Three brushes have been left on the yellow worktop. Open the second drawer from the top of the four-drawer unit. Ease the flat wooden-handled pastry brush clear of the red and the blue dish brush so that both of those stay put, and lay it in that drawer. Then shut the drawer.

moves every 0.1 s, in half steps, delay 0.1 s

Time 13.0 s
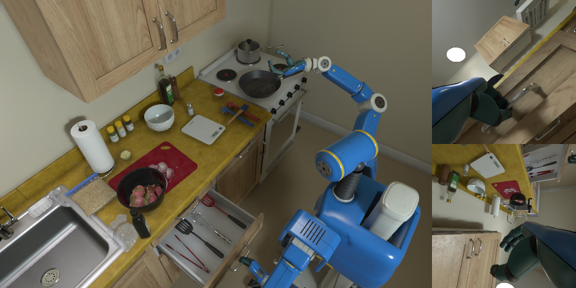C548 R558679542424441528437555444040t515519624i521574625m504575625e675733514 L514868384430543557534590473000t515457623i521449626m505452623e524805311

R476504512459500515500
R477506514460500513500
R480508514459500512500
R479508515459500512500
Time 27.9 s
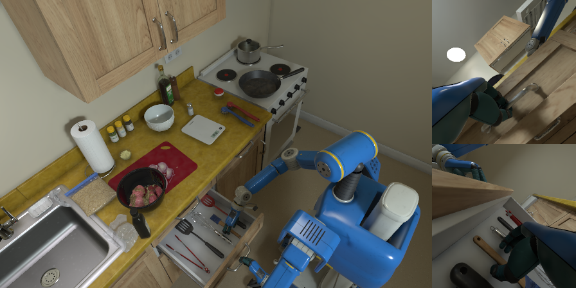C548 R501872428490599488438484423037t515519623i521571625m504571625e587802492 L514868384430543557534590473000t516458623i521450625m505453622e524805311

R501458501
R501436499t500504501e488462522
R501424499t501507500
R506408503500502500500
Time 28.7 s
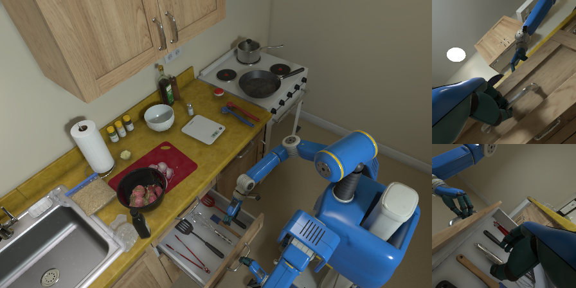C548 R504844429488598487435482426041t515519624i521575625m504575625e588789502 L514868384430543557534590473000t516457623i521450625m505453622e524805311

R559396532490520510500t500495500i500505500m500505500
R566408537490522510500t500489500i500511500m500511500
R560422534490520510500t500496500i500504500m500504500
R549442525493516507500t500490500i500510500m500509500
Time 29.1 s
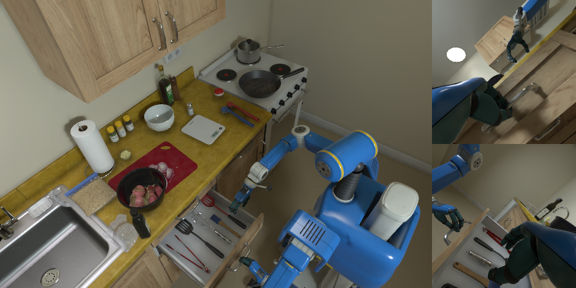C548 R514825436479596483428473436060t515510625i521584625m504585626e600783514 L514868384430543557534590473000t516458623i521450625m505453622e524805311

R534458518494512506500
R520476509
hold
hold
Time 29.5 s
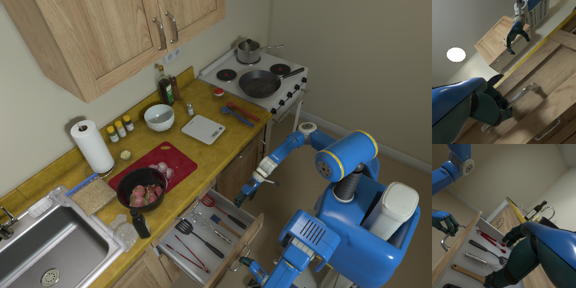C548 R520818439475595481424469443074t515502625i521592625m504591625e610782519 L514868384430543557534590473000t516458623i521450625m505453622e524805311

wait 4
R501498501
hold
hold
R503498500
hold
hold
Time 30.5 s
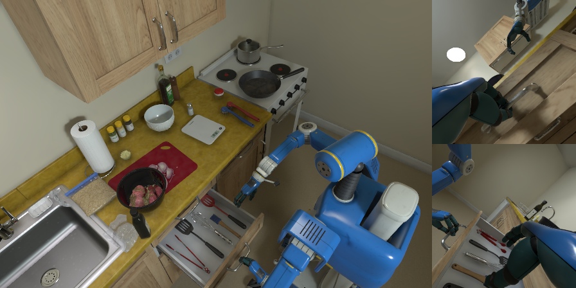C548 R520818439475595481424469443075t515502625i521592625m504591625e610782519 L514868384430543557534590473000t516457623i521450625m505453622e524805311

L487506507
L471512519
L453512537499500501500t504468482i497526485
L438504551t508469483i497527485
L424498565t506469482i497521488
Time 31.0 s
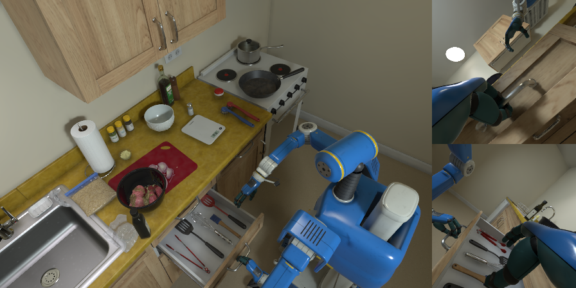C548 R520818439475595481424469443075t515502625i521592625m504591625e610782519 L510870387430544557534590473000t514456623i521452624m505454622e522806313

L409498576e464500543
L407496579e462500547
L407494579t505470483
L408494578
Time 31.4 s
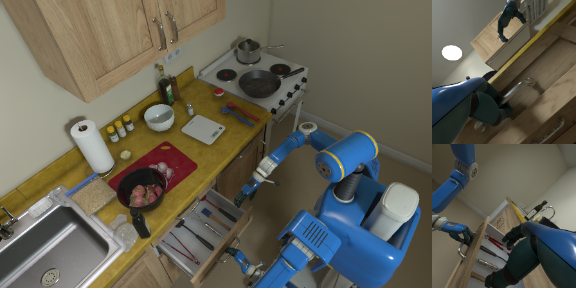C548 R520818439475595482424469443075t515502625i521592625m504591625e610782519 L495871399430543557534590473000t514455622i522452625m505453622e517807320

L408494578
L408494578t504476488i498517491m499502499
L408492578t503484492i498511494m499499500e471504559
Re499492501 L408492578t502492496i500506498m498497502e472504563
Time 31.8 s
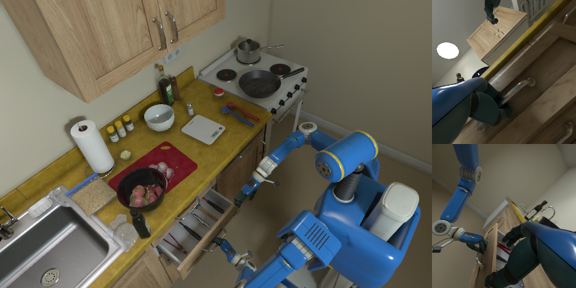C548 R520818439475595482424469443075t515502625i521592625m504591625e610782519 L478871413430544557534590473000t514455622i521452625m505453622e512808328

L408492578t501500499i501501500m499494503e475504566
L412492576t500503500i501498501m499494503e482508568
L420492569e485508565
L434492555
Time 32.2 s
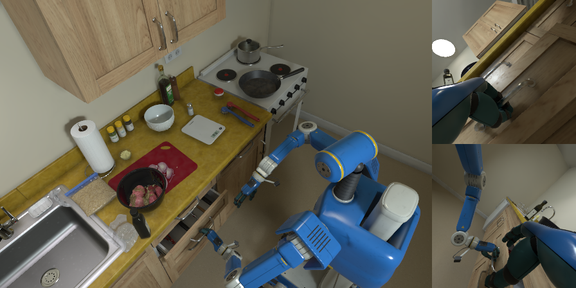C548 R520818439475595482424469443075t515502625i521592625m504591625e610781520 L461870427430543557534590473000t513459623i522452625m503449624e508809340

L448494544m500498501
L464494532
L471494525
L474494522m500499501
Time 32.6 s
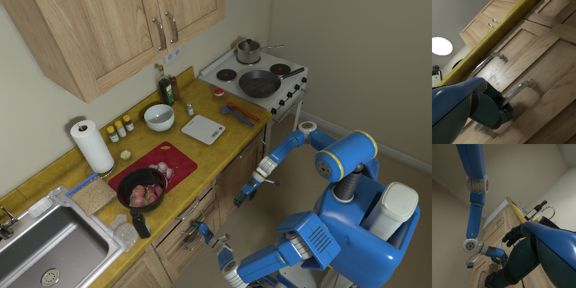C548 R520818439475595481424469443075t515502625i521592625m504591625e610781520 L450870436430543557534590473000t513460623i522451625m503448624e506810349

L476496521
L486498514
L497496506t501494498i500502499m500501499
L506494497t501497499i500498500m500498500
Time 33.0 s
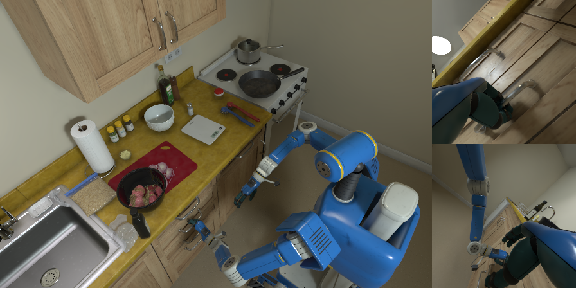C548 R520818439475595482424469443075t515502625i521592625m504591625e610781520 L446870439430543557534590473000t513460623i522452625m504449624e506811353

L514492489t501504500i501491501m500493501
L517492486t501521501i501475502m500484501
Lt501522501i502476502m501485500
Li500483501m500486501
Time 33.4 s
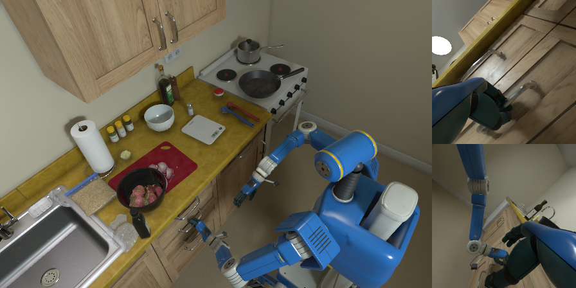C548 R520818439475595481424469443075t515502625i521592625m504591625e610781520 L448869438430544557534590473007t514464623i523443626m504442625e506810350

Lt500506501i500494500
Lt501501501i499496499
Li498496499m500498500
hold
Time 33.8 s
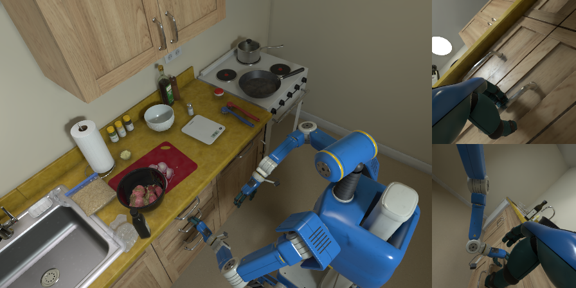C548 R520818439475595481424469443075t515502625i521592625m504591625e610781520 L449869438430543557534590473036t514480624i523429626m504429626e506810350

L503494497i498498499
L516486488t501499500i498499499
L533478474t500501500i499497500m500498500
L547470463i500499501e494476450
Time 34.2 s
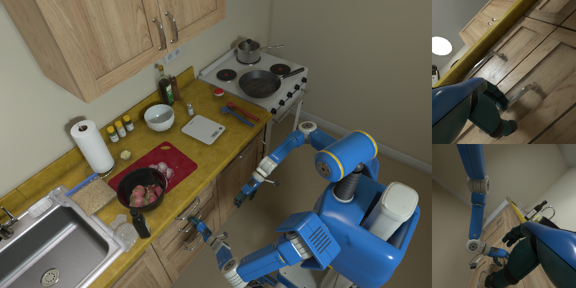C548 R520818439475595481424469443075t515502625i521592625m504591625e610781519 L449868437430543557534590473037t515479624i520426625m504428625e506809349

L555464456t500507500i501494501m500493500e494470445
L566458447t500509500i501493500m500491499e498466438
L576454441t500506500i501496500m500495500
L579452438t500511500i500490500m500490500
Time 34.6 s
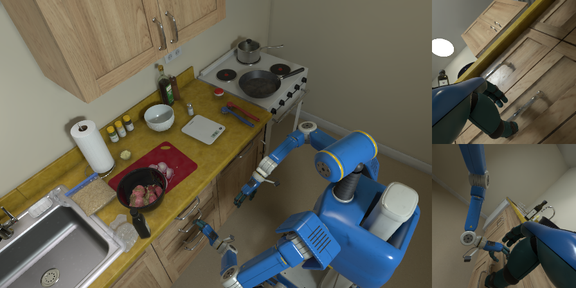C548 R520818439475595481424469443075t515502625i521592625m504591625e610781520 L459862429430544557534590472048t515484624i521421625m504421625e505804338

L573456443t500505500i500495500m500496500
L556464457t500510500i500490500m500490500
L540474470
L521484485
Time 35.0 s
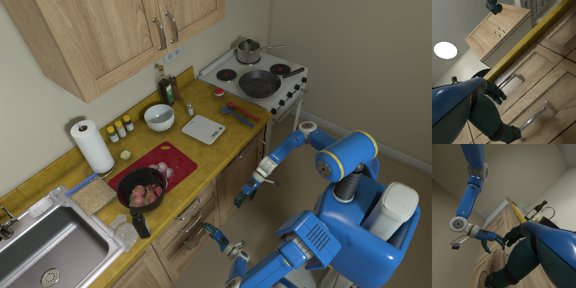C548 R520818439475595481424469443075t515502625i521592625m504591625e610781519 L472854418430544557534590472065t515493624i521413625m504413625e507798326

hold
L503496500
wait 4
L504498501
hold
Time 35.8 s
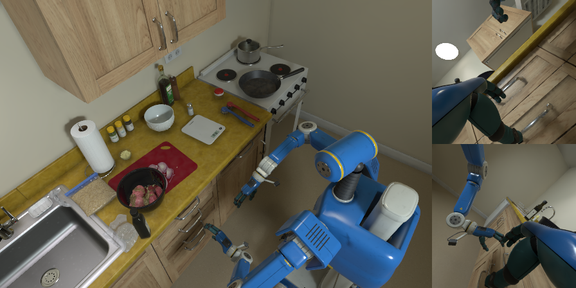C548 R520818439475595481424469443075t515502625i521592625m504591625e610781519 L475853416430543557534590473075t515498624i521408625m504408625e507797323

hold
hold
hold
hold
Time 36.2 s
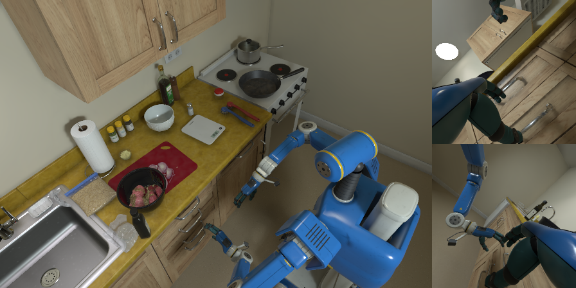C548 R520818439475595481424469443075t515502625i521592625m504591625e610781519 L475853416430543557534590473075t515498624i521408625m504408625e507797323

hold
hold
hold
hold
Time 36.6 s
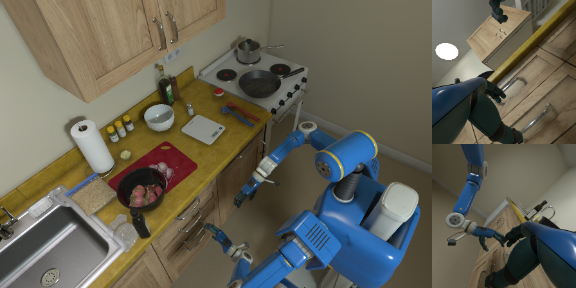C548 R520818439475595481424469443075t515502625i521592625m504591625e610781519 L475853416430543557534590473075t515498624i521408625m504408625e507797323

done
